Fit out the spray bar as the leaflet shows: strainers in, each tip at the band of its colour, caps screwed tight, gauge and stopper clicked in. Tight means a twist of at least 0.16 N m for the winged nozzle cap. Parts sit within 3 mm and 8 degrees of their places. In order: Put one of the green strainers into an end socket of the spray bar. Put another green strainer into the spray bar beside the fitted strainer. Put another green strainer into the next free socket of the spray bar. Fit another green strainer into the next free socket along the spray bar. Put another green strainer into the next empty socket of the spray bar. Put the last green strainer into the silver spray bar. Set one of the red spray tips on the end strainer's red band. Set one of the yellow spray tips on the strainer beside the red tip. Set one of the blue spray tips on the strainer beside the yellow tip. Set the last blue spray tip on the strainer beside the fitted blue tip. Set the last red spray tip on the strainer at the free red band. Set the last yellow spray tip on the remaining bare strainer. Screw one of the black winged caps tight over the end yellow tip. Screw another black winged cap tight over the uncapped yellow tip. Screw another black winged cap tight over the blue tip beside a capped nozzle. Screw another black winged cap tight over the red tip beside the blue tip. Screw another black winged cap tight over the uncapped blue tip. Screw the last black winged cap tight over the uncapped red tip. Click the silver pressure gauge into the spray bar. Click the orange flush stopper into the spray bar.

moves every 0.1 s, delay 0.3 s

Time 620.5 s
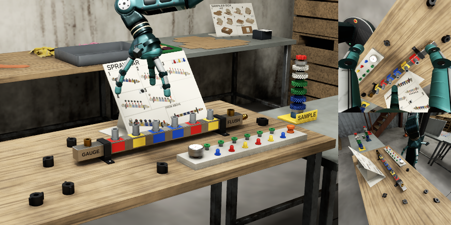C516 R484590639500600500426500567148t500416653i573542653m427542653e532512640

hold
B505500502
B518500508
B535500515
B546501520
B547501520
B539501516
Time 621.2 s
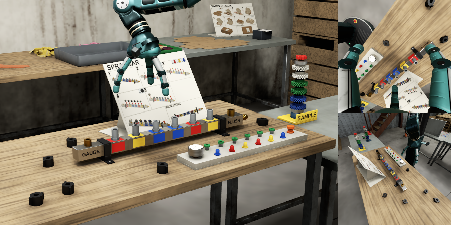C516 R481589639500600500425499566148t500416653i573542653m427542653e530512642

B524500509
hold
hold
hold
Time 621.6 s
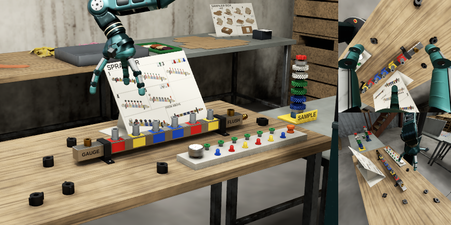C516 R463591645501600499421501562148t500416653i573542653m427542653e514512648

hold
hold
hold
hold
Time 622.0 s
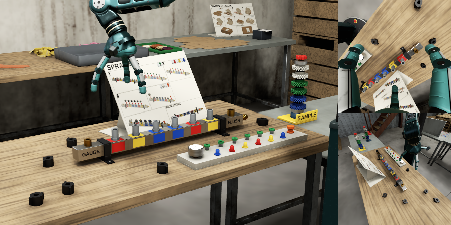C516 R466589643500600500421500562148t500416653i573542653m427542653e513512649

hold
hold
hold
R500501501
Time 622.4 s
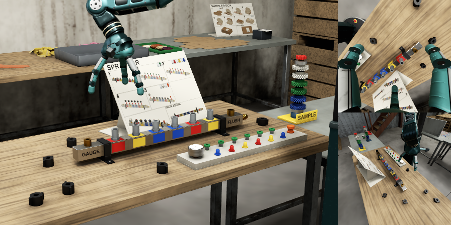C516 R463591644501600500421501562148t500416653i573542653m427542653e513512649

R497506504500502500500
R496514507501506500500
R498522509501510501500
R501529511501512502500e507534508
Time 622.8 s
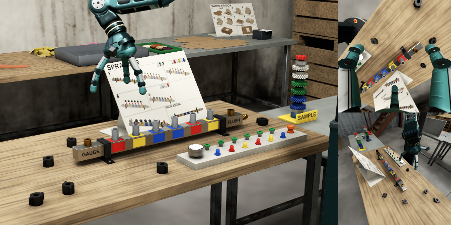C516 R464590644500600500421500562148t500416653i573542653m427542653e513512649

R502533513502515502500e512541508
R505536514502516501500e517545508
R507534513501516501500e519543508
R509530511500515501500
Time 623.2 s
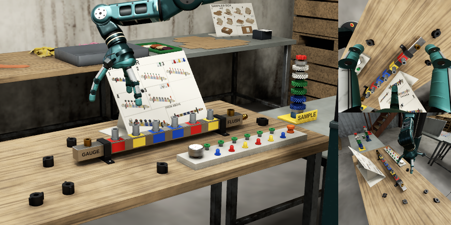C516 R464601648499600502432498573148t500416653i573542653m427542653e515523651

R510524508500512501500
R508516505500508501500
R505508503501504501500
hold
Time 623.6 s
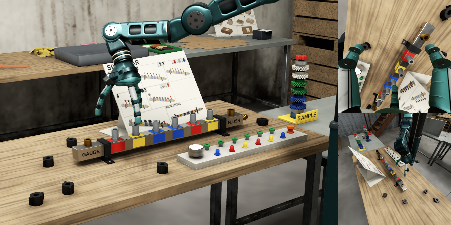C516 R467614653499600503450496587148t500416653i573542653m427542653e522541654

R500500500500500500500
hold
R500500500
R501500500500501500500t500504500i496498500m504498500
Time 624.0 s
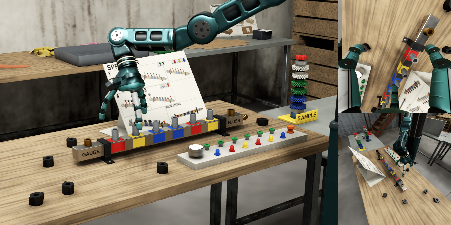C516 R469617654498600504455495589148t500416653i573542653m427542653e526548655

R502501501500502500500t500510500i492495500m508495500
R505502502500504500500t500512500i490494500m510494500
R508503503500507500500t500510500i491495500m509495500
R510504504499509500500t500507500i491495500m509495500
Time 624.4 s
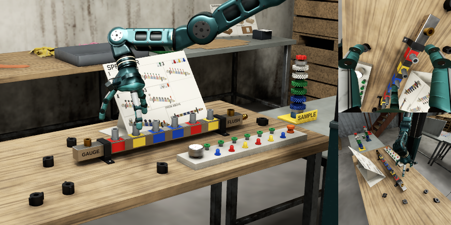C516 R469617654498600504456495590147t500418653i571541653m429541653e526548655

R512504505499510500500t500505500i491495500m509495500
R513505506500511500500t500505500i491495500m509495500
R513505505500511501500t500506500i491495500m509495500
R512504505499511501500t500507500i490494500m510494500
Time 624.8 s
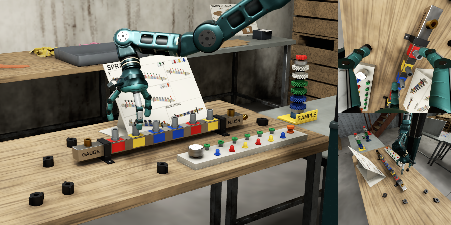C516 R473619655498600503466496594120t500431653i559534653m441534653e531554655

R513504505499511500500t500508500i490494500m510494500
R513504506500511500500t500508500i490494500m510494500
R513504505500511500500t500508500i490494500m510494500
R514504505499511500500t500508500i490494500m510494500
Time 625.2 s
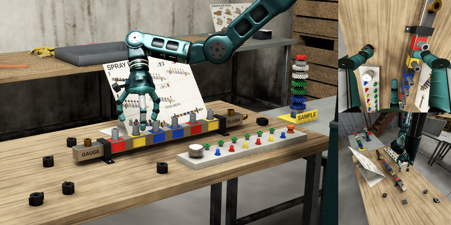C516 R478621658498600503482497598098t500438653i548528653m452528653e539563656

R514504506499511500500t500508500i489494500m511494500
R514504506500511500500t500510500i489494500m511494500
R514504505500511500500t500512500i489494500m511494500
R515504505500511500500t500512500i489493500m511493500
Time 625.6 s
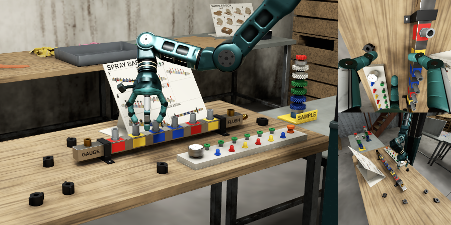C516 R484622660499600503499497600074t500448653i536521653m464521653e546569656

R515503505500511500500t500513500i495497500m505497500
R515503505500511500500t500513499i495497499m505497499
R515504505499511500500t500513499
R516504505499511500500t500508497i487492495m513492495
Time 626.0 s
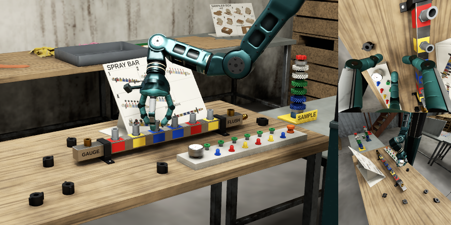C516 R490624662499600503515498599045t500462653i524514653m476514653e554575656

R516504505500511500500t500501500i499500500m501499500
R516504505500511500500t500501500i499500500m501500500
R516504505500511500500t500516494i484491491m516491491
R516504505500511500500t500499501i503502501m497502501
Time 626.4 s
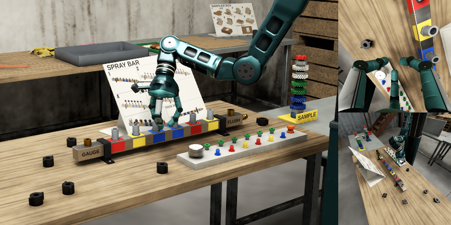C516 R497625664499600502531499595025t500476651i516509651m484509651e562579655

R517505505500511500500t500499502i505503502
R517505505500511500500t500493504
R517505504499511500500
R517505504499511500500
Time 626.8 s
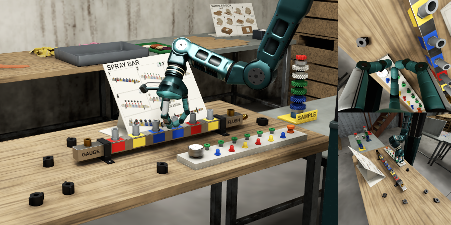C516 R504627666499600502546499589014t500481650i511507649m489507649e570582653

R517506504500511500500
R517507504500511500500
R517507504500511500500
R517507504500511500500
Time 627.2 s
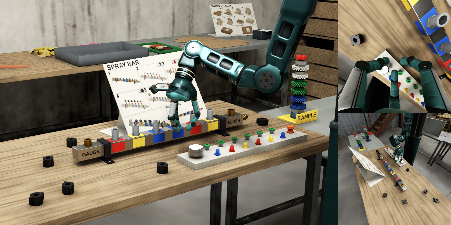C516 R511629668499600501560500580030t500477653i520512652m480512652e578585651

R518507503500511500500
R518508503500511499500
R517509503500511499500
R517509503500511500500
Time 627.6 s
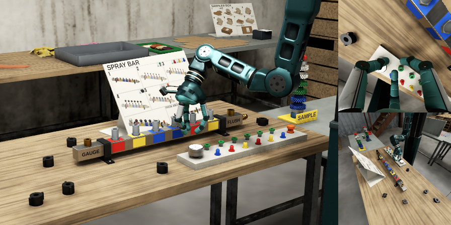C516 R519632669499600501573500569030t500477653i520512652m480512652e586587648

R517510502500511500500
R516510502500510500500
R513509502500509500500
R510507502500507500500
